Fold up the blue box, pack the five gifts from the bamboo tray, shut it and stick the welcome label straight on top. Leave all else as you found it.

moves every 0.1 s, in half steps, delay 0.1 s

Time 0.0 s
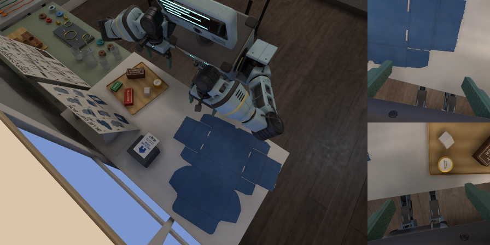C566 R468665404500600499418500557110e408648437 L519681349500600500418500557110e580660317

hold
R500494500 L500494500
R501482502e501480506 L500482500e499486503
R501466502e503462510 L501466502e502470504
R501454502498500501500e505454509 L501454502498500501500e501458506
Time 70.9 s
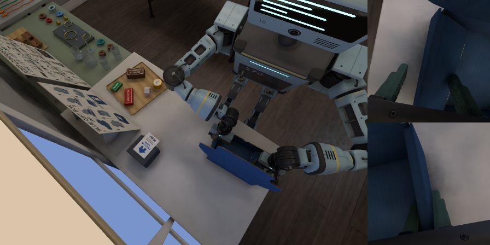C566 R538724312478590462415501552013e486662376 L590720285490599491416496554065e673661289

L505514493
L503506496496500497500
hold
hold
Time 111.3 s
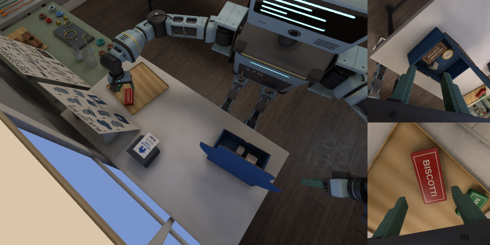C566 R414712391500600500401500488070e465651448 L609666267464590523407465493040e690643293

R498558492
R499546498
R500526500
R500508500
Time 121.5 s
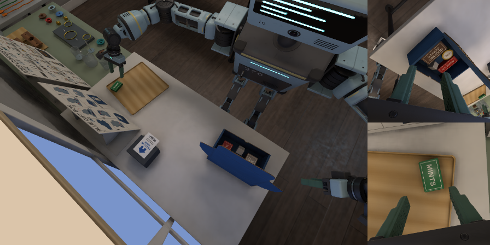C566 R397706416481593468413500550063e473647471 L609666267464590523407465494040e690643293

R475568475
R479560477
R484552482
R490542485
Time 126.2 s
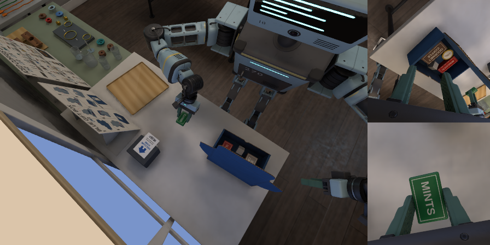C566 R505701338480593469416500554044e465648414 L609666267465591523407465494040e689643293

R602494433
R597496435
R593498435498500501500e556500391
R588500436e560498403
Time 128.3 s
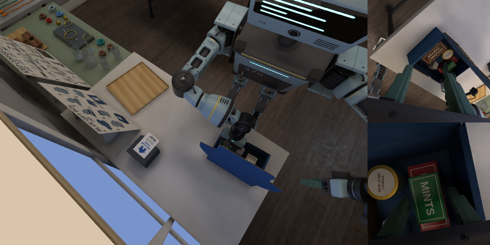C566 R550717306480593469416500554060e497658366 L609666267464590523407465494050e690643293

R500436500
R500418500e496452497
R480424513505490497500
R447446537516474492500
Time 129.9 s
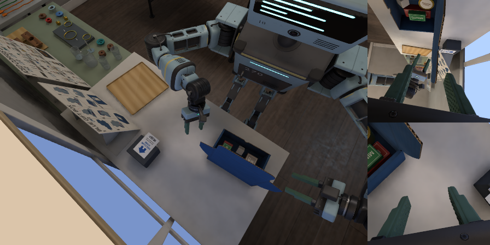C566 R507682318496588452416471454060e467645409 L585657266428549549442496419050e679650289

R468478426474460536500e503494489 L444520523
R473480415473458539500e508502476 L447528528
R483486430478468532500e507504478 L462524522
R494494467488486515500 L483514511
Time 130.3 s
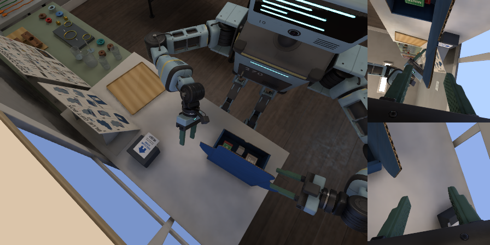C566 R500678302491575434446441441060e468645406 L573661271426546548445499417050e675652288

L497500504
R501500502500500500500
hold
hold
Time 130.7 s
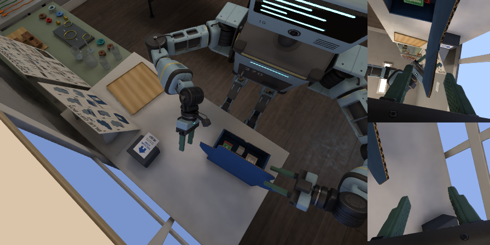C566 R500677300490572431450437441060e468645406 L572661272426546548445499417050e675652288

hold
hold
L502498499
hold
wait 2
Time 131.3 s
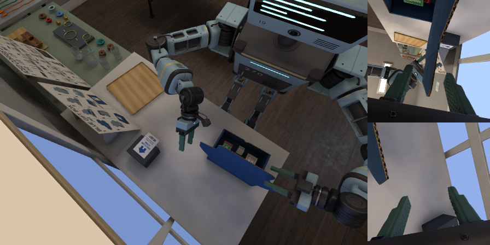C566 R500677300490572431450437441060e468645405 L572661272426546548445498417050e675652288

R500500500500500500520 L496504502500500500460
L497506504498500501460
L502506508491500505460
L506502511483500511470
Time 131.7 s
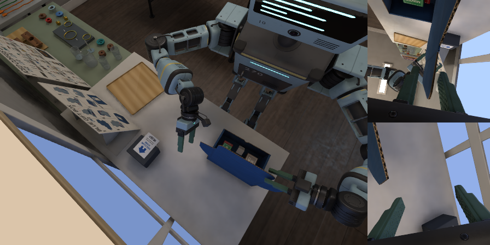C566 R500677300490572431450437441080e468645405 L572662273425546547445495417015e676653289

L509502513471500518500
L510502515459500526500
L513506516448498534500e565516525
L515510519436498541500e574522533
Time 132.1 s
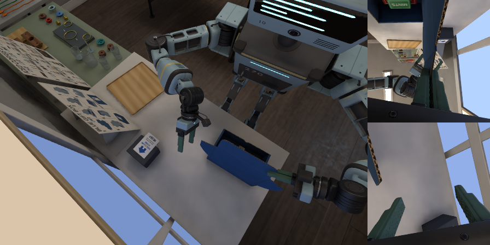C566 R500677300490572431450437441080e468645405 L574663276416543534449461423002e687656292

L515514519430498543500e570530538
L513516516428498547500e562538540
L510518511429500546500e549542537
L507518510432500543500e534552534
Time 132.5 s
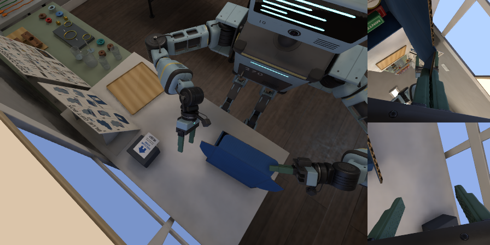C566 R500677300490572431450437441080e468645405 L577666280404524515472414457002e701663301

L505518506437500540500
L502518504439500539500
L498518501438500542500
L496520497435500543500
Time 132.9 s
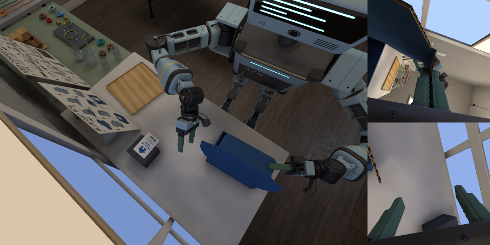C566 R500677300490572431450437441080e468645405 L578670281401499510501400501002e701682308

L497520495433498544500
L495520494432498547500e420624558
L495516496444498541500e424588545
L496508497471498522500e454544524
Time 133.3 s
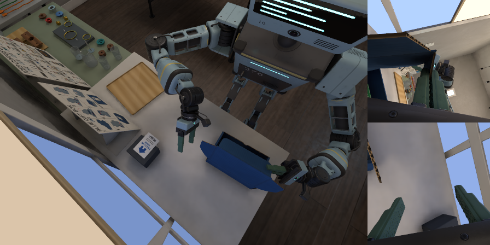C566 R500677300490572431450437441080e468645405 L577674280405473517531418548002e687705319

Le484516508
hold
L499498503499500503500
hold
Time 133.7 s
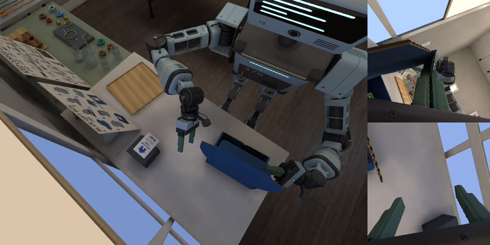C566 R500677300490572431450437441080e468645405 L577675280405473517532419549002e686707320

hold
L498498501
hold
L496496502
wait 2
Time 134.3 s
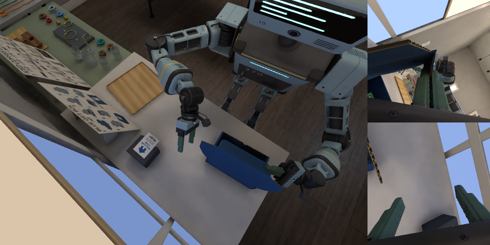C566 R500677300490572431450437441080e468645405 L577674280405473517532419549002e686707319

hold
L498494501518500491540
L500488500536500479540
L500484500546500471540
L508484498553500468540e561404457
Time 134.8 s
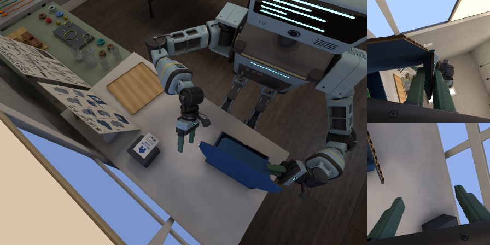C566 R500677300490572431450437441080e468645405 L577672280403481513522408533028e693698315

L544482493553500468540
L581482487548500470531
L599482486535500477500e580424523
L597482487525500482500e562450533
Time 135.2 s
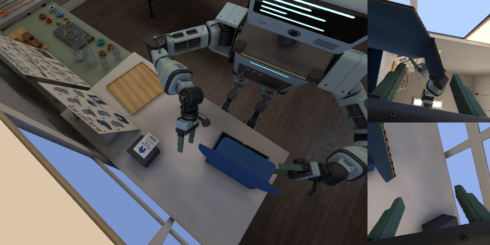C566 R500677300490572431450437441080e468645405 L589669278400501509499400496080e711677314

L575488483507506483500e535466520
L552494475486512482500
L525502475464518483500
L507508483448524482500
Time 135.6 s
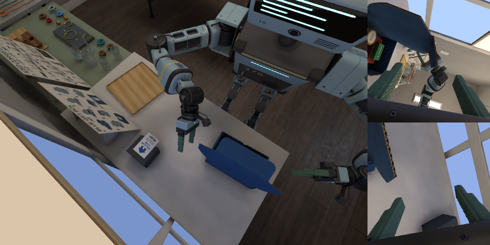C566 R500677300490572431450437441080e468645405 L604667274402515514485401498080e714671314

L495512482441526482500
L493514479441524482500
L490514476442524483500
R500500500 L489514474442524483500
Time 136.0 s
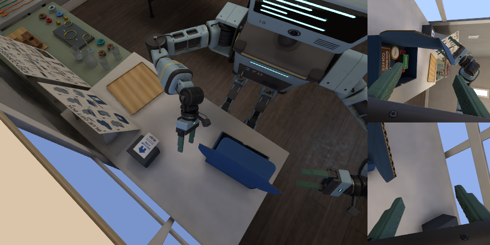C566 R500677300490572431450437441080e468645405 L603670269409536522476414544080e705673307

L490514472439526482500
L491514471439524482500
L490514472441524482500
L490514472441524482500
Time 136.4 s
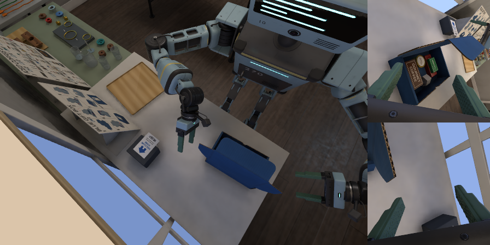C566 R500677300490572431450437441080e468645405 L601673263419556517480446582080e697672301

L490512469441524482500e480484483
L489512467441524482500
L491512466442524483500
L489510467442524483500
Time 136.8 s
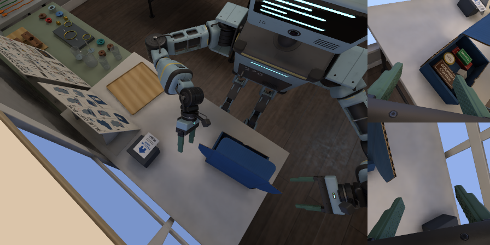C566 R500677300490572431450437441080e468645405 L598676255431572500497496600080e692669297

L490508469439524482500
L490508469439524482500
L491506471442524483500
L491506473442524483500
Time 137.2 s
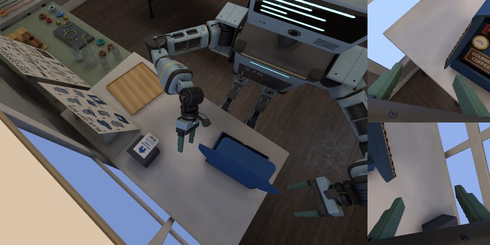C566 R500677300490572431450437441080e468645405 L596678249438576481515535592080e690668296

L482506475447520485500
L475506479458516488500
L482502487476510492500
hold
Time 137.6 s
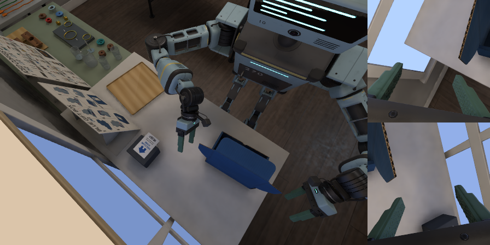C566 R500677300490572431450437441080e468645405 L592679244441572464533562571080e688669295

hold
hold
hold
L500502500
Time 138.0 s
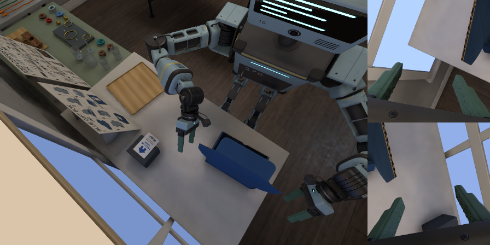C566 R500677300490572431450437441080e468645405 L592679244441572463534563570080e688669295

L502502499
L502502499
hold
hold
hold
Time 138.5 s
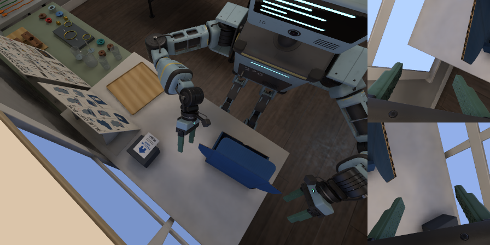C566 R500677300490572431450437441080e468645405 L592679243441572463533563570080e688669295

R512498471 L478500496
R524498447500498500500 L459498495
R526500455 L461500498500498500500
R521500480 L477500508
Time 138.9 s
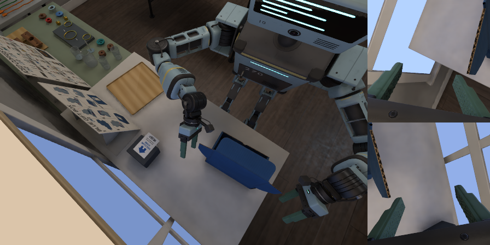C566 R504677292491572432450437440080e471645398 L586679243441572463533563570080e682669293

R522498507 L496500522
R521500523 L510500531
R524502528 L515504533
R528504528 L512506536
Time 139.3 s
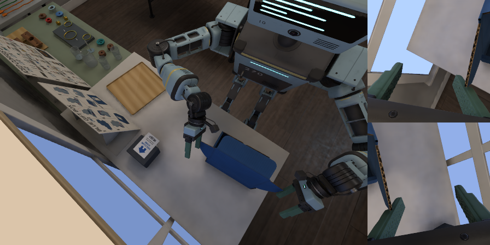C566 R508677296490572431451437440080e471645398 L587679248442572462533563570080e685670295

R535506527 L509506543
R540506524e501496497 L505508545
R542506516 L496508545e514498506
R543504509 L491508543
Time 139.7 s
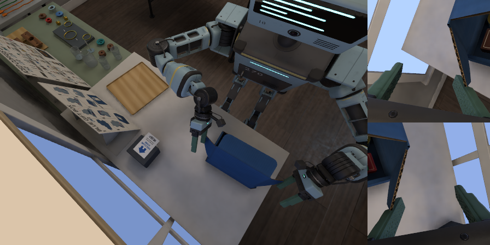C566 R516678301491572432451437440080e471645398 L589680258442572462533564570080e690670296

R540504504 L486506537
R538504500 L484506533
R536504495 L481504528
R534502491 L480504526
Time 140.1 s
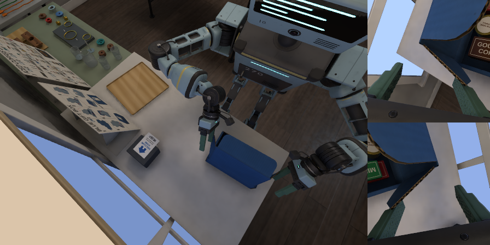C566 R525679301491572432451437440080e473645393 L585681266442572462533563570080e688671296

R530502489 L478504523
R528500485499496498500 L476502519502506499500
R525496482503472494500e500494500 L474494516506530499500
R522488482507446487500e487484523 L473484509512554501500
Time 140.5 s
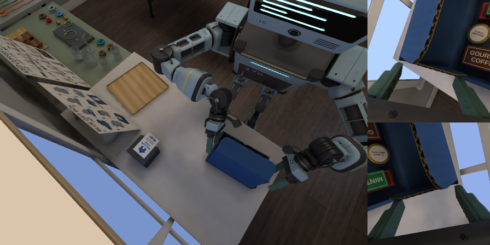C566 R530679299498574432455439435080e475644390 L581681269439573470540562568080e684672295

R518482482510434488500 L475480509512566498500
R529486482512430493500 L469484519509570491500
R521494484517432502500 L475494513502566483500
R522498491516434505500 L482500516501564481500
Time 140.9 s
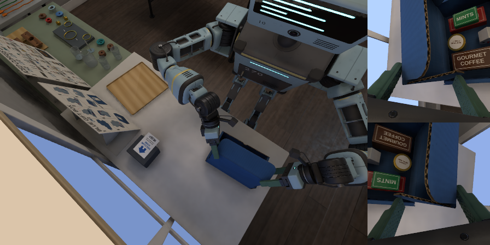C566 R535676295534581452497449414080e476643389 L575678272441580510577552539080e675668291

R532502506516434505500 L492502531501564481500
R536504517516442505500 L499506541501558484500
R523502513508466503500 L503504528500534491497
R507502505 L501504511500510496509
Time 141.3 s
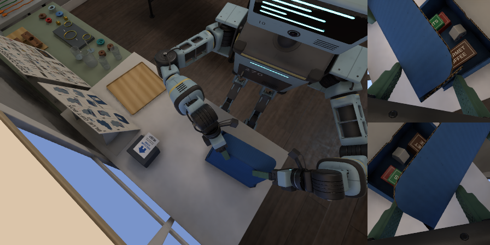C566 R540677297544585472528457414080e481644381 L575679278455585528589544511081e664665288

hold
R500500500500500500500 L500502500
hold
hold
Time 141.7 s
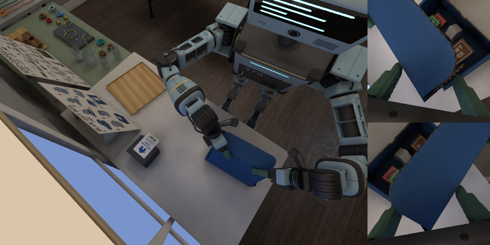C566 R540677297545585473529457414080e481644381 L575679278456585529590543511080e664665288

R501502511 L499504512
R503506523500500500500 L500508525
R513522534500500500497e484504522 L507524535
R522538538 L516540539
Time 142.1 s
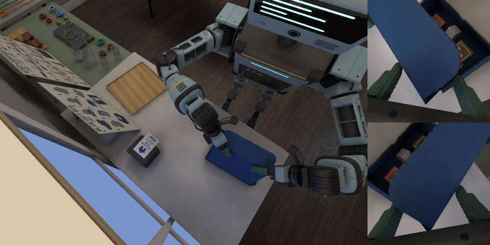C566 R541679302544585472528457414078e479645383 L576681283456585528590543511080e666667289

R524550537 L520550534
R520554530 L518552526
R513556525 L515550519
R508552520 L513548516e529516512
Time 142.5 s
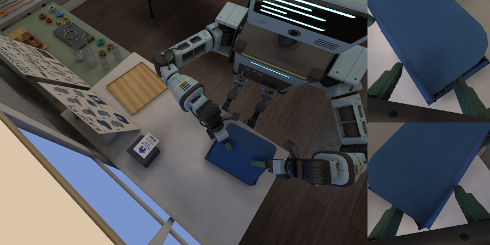C566 R546689308545585472528457414078e476650387 L580692289456585528590543511080e673673292

R505550518503500501503 L512544510
R504544516 L513540507
R501528511503498501497 L507524505
hold
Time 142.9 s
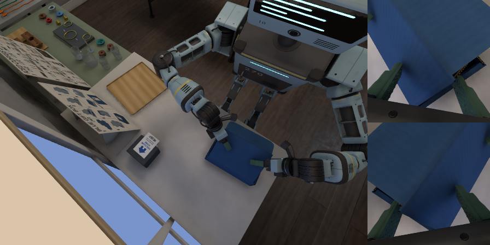C566 R546697311545585472529457414079e476654389 L582700291456585529590543511080e678676294

R501504502
R500504500501500502500
hold
hold
R483470516503500501490e490476515 L503510496
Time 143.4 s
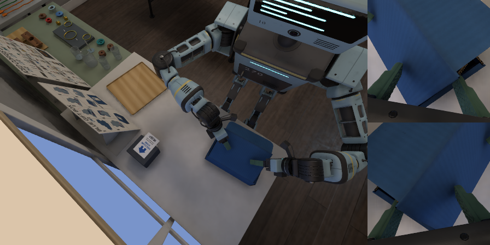C566 R546698311545585472528457414079e476654389 L582700291456585528590543511080e678676294

R469440527503504501500e480462531 L505520493500498500500
R475442522505524504491e485460524 L501528488
R487464514510546506500e494460510 L495530487
R493472508513556507500 L496520488
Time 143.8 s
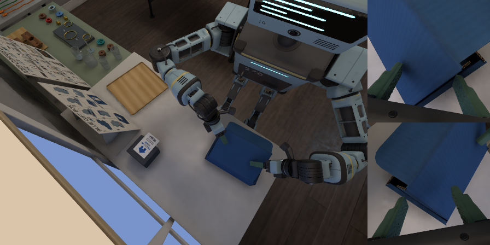C566 R542688316539587469518460410070e473646394 L582704289455585528589544511080e678678295

R496472509513556507500
R498472510513554507500
R501472511513554507500
R503474510512554505500 L496514497
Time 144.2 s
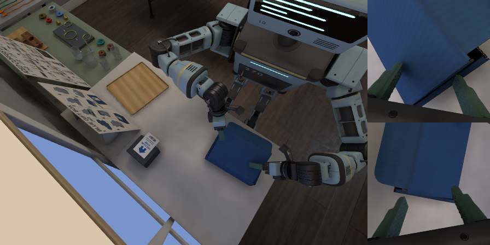C566 R541681319521591465480469407070e475637391 L582704289456585529590543512080e678677295

R511476508511554508500e527452470 Le499504503
R530482502509544513500
R553490493507530517500
R570500483506516520500
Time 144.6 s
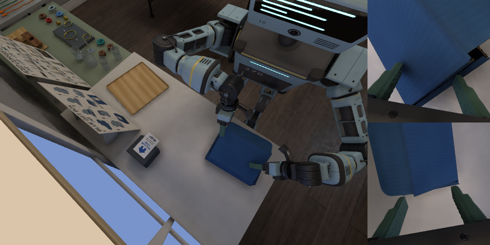C566 R548677320499595468449472419070e484627381 L582704288456585529590543512080e677677295

R583508477504506520500
R588514474504504520500e603474421
R581518473503504519500e602482433
R543542475501502511500e564506458
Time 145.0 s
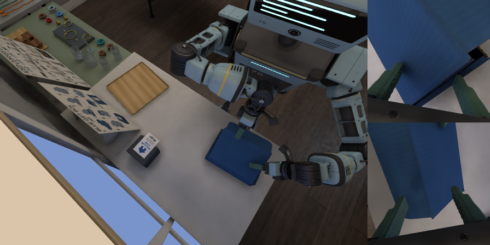C566 R565679316485595471450467420070e506622363 L582704288456585529590543512080e677677295

R504566478
R484562479504498498500
R484540479506498495500
R484524474506500495500
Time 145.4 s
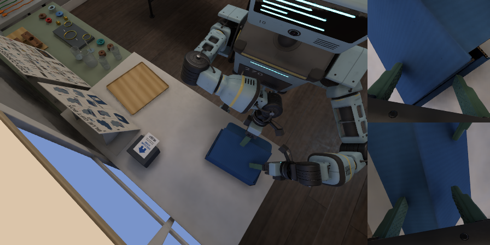C566 R567690311483595473451468419070e507629361 L582704288456585529590543512080e677677295

R483518473507500496500
R483514473511500494500
R484510474511500492500
R488506481508500494500
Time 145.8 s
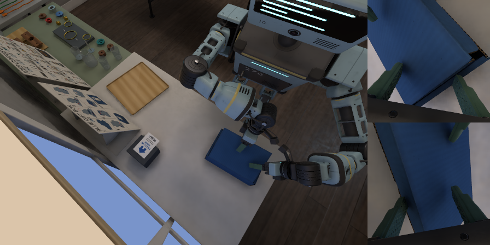C566 R564694306487597480449477417070e507633360 L582704288456585528590543512080e677677295

hold
hold
hold
R495510503
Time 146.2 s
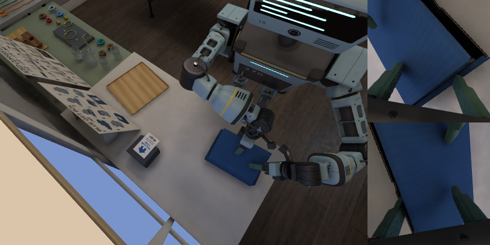C566 R563694305489598483449480416070e506634360 L582704288455585528590543512080e677677295

R494522510
R494528510
R499526507
R501526506
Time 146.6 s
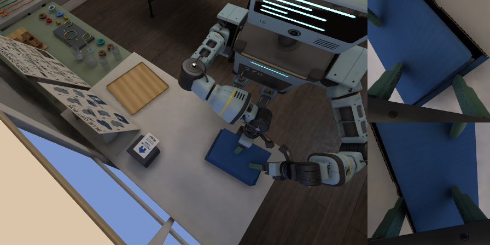C566 R563698307490598482449480417070e505636360 L582704288456585528590543512079e677677295

R502528508
R506524515507502496500
R512520523514502493500e501512497
R516522530512500493500e498508501
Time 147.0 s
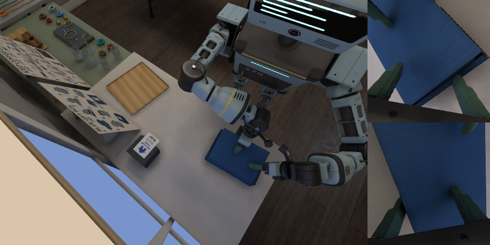C566 R564703310491599485448483416070e505638360 L582705288456585528590543512079e677678295

R519524531
R518528529
R516536526
R510530515504500498500
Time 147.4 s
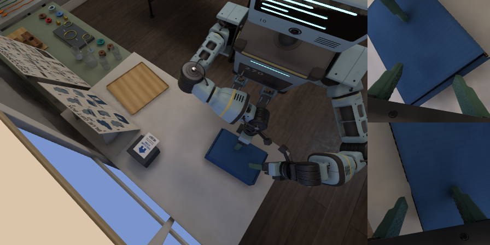C566 R567707315492599487448485416070e505641360 L582705288456585528590543511079e677677295

R505524506
hold
hold
R478476514505498497468 L519474492
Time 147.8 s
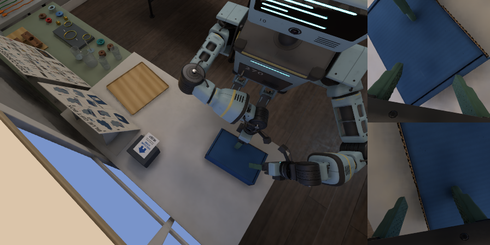C566 R568709316492599486448484416070e505641360 L582705288456585528590543511079e677677295

R450440524504500498500 L537444485502496499500
R418434534498502501500e430458555 L538446487504478495500
R396456548495500503500e416464576 L535470493510460488500e516492501
R386468549493500504500 L535484493511452483500e530478502
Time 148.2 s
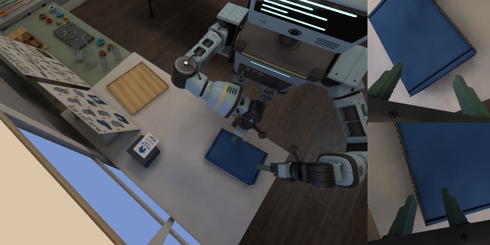C566 R555699322491599485448483417038e491634372 L589696286456586525589539523080e683673295

R383472548494502505500 L537488489513448482500e536470504
R384480545496502505500 L541490492514448484500
R382484542494502505500 L544490493514448484500
R376492531487502509500 L545490492513448482500
